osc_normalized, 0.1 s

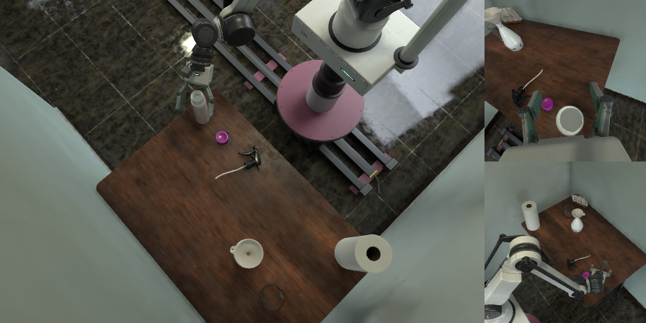R 667 -142 189, 61 41 -68, 55 -84 0, 94. Camera 864 295 1287, -17 -18 -97, -74 67 1

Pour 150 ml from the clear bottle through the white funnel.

[-0.093, -0.060, -0.047, 0.004, 0.012, -0.038, -0.49]
